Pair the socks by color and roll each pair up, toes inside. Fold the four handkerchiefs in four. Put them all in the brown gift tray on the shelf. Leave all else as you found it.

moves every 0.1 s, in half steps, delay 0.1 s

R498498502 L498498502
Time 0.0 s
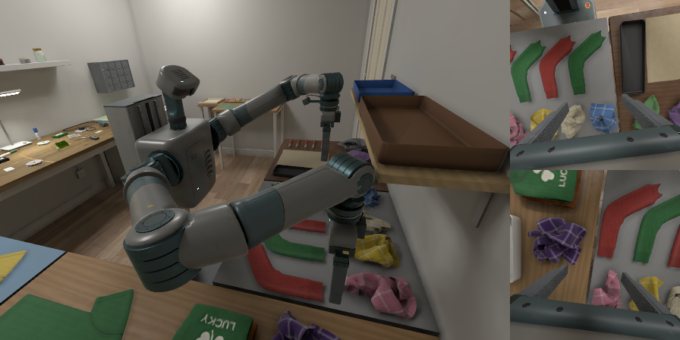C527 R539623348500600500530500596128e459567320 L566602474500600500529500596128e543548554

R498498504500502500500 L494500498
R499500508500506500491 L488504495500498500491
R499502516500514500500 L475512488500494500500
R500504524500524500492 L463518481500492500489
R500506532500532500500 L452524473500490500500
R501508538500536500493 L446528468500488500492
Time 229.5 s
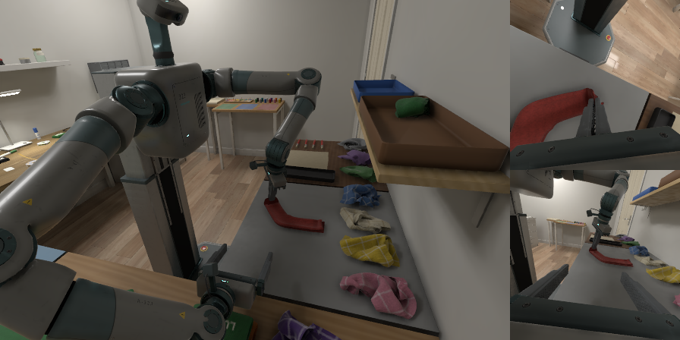C527 R487631377529524593596501470125e403559310 L511646465491593536477463590003e551538502

L503492488531500508500
L501496488529500506500
L501500486524500504500
L503504486522500504500
L503508488520500505500
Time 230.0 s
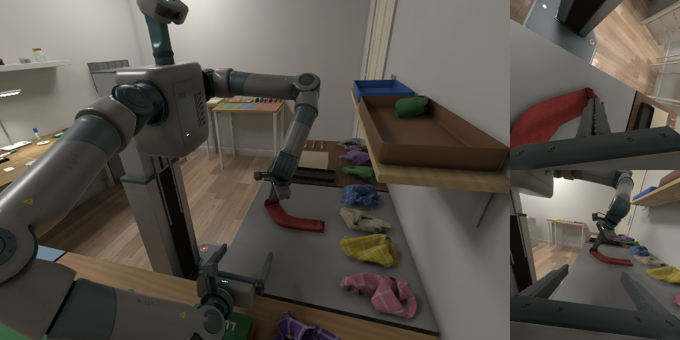C527 R487631377529524593596501470125e403559310 L511646461486582555479443580003e546543488

L505508488520500505500
L503508486520502505500
L503508486520502505500
L501508488518500505500
L501504492514500503500
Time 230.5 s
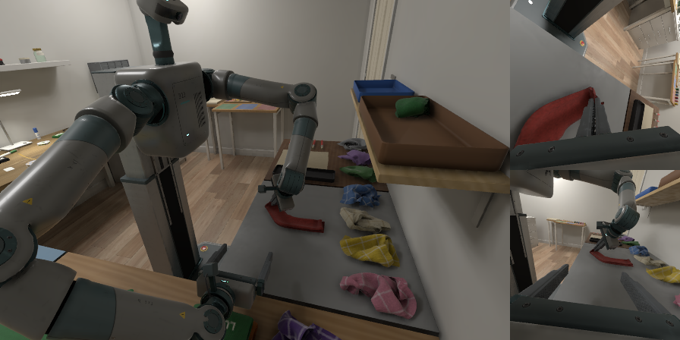C527 R487631377529524593596501470125e403559310 L512648458483572568482430569003e541550478

L500502496510500503500
L500500498
hold
hold
hold
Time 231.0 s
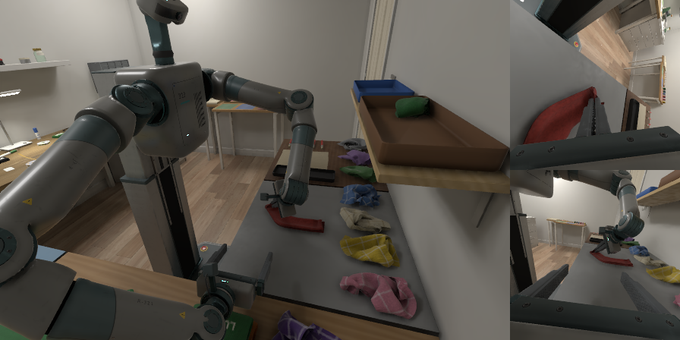C527 R487631377529524593596501470125e403559310 L513648457482567572483426565003e539553476

L500500502494500496510
L500500500486500495507
L500500498475500494500
L500498496467500492506
L502498494461500491500
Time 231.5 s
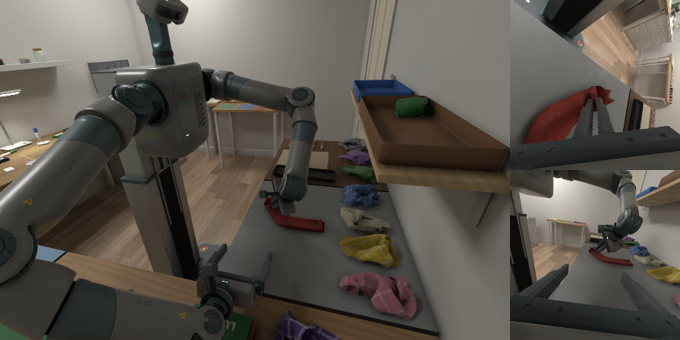C527 R487631377529524593596501470125e403559310 L513649456484574565481433572010e542548481

L501498492457500489507
L501500490457500489500
L501500490457500489506e526460558
L503498488457500491500e522468557
L503498486459500491503
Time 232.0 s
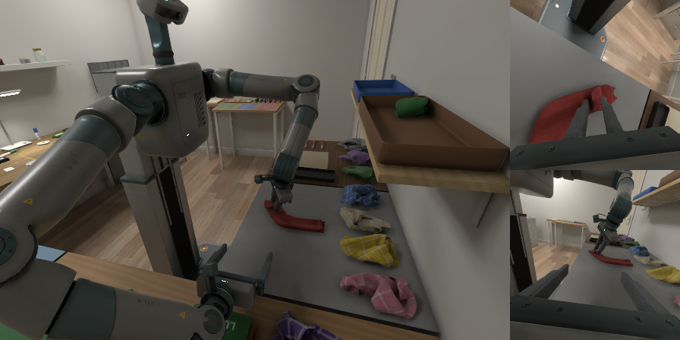C527 R487631377529524593596501470125e403560310 L513649454491592538477461589029e549539494

L503496486461500493500
L503498486465500492500
L503498486471500494500
L503498484477500494500
L503498484480500495500
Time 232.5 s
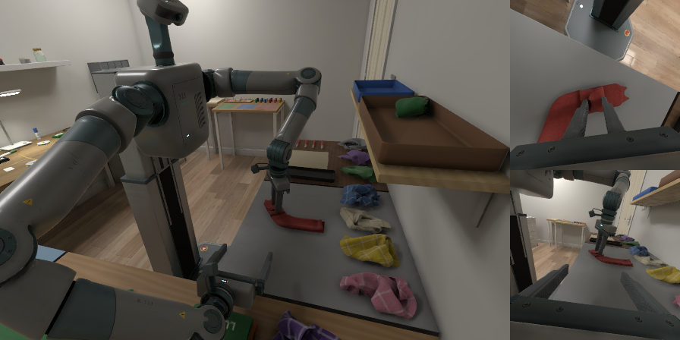C527 R487631377529524593596501470125e403560310 L515649450497599513476487596032e552537505

L503498484482500495503
L501494490482500495503
L500488496484500495500
L498480504486500497500
L497476510488500497500
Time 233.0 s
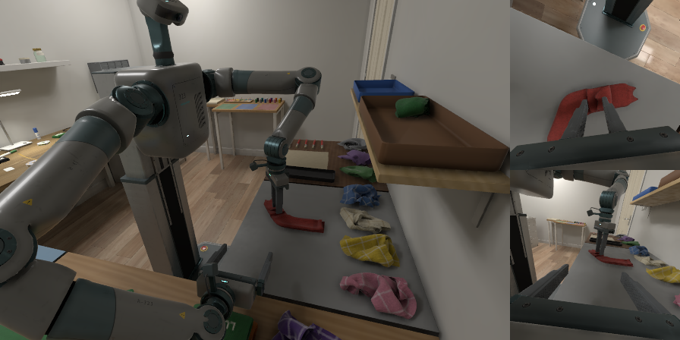C527 R487631377529524593596501470125e403560310 L515647447501600499476501597035e553537511

L495476516488500497500
L494478523490500497497
L492482529490500499500
L490486531490500499500
L490488533490500499500e503496544
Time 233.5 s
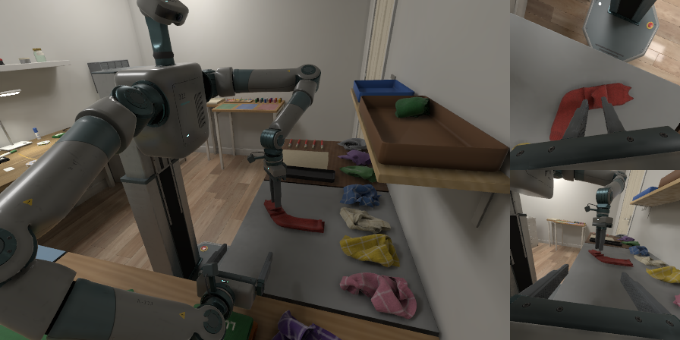C527 R487631377529524593596501470125e403560310 L514643451503600491476510597032e554535521

L490488533492500499500
L494490527494500498500
L493492519496500498500
L497496512
hold
